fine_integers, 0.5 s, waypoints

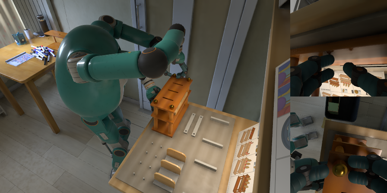R 410 -74 190, 1 2 -100, 98 -21 0, 24, tips 0 -21 129, 12 20 131, -12 20 131. L 360 -185 43, 47 -64 -61, 80 60 0, 12, tips 0 15 145, 12 -14 147, -12 -14 147. Base. Camera 323 -867 753, -6 75 -66, 100 4 -5
41015,-7446,18956,-24368,-19700,-221,2372,0,-2099,12936,1151,1995,13063,-1151,1971,13071,36017,-18464,4284,10223,20317,-5059,1211,0,1514,14534,1152,-1430,14668,-1152,-1386,14676,0,0,0

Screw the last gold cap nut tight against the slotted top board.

41067,-7678,18905,-9901,-29848,-152,2355,0,-2090,12937,1151,2044,13040,-1152,1953,13070,35947,-18483,3881,10252,20373,-5026,1517,0,1498,14512,1152,-2003,14903,-1151,-1417,14687,-7,-4,-2
